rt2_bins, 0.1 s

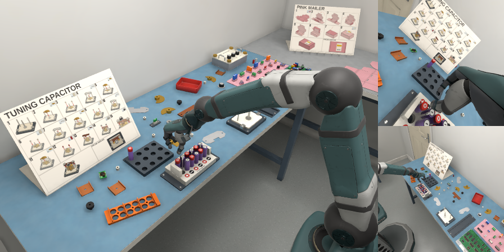R 613 -65 110, 0 0 -100, 99 -14 0, 14, tips 15 26 124, 15 67 126, 6 43 74. Base. Camera 183 582 797, 40 -69 -60, -85 -52 3

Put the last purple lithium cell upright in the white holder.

0 146 133 127 128 128 130 220 128 128 128 128 128 128 128 128 128 128 128 128
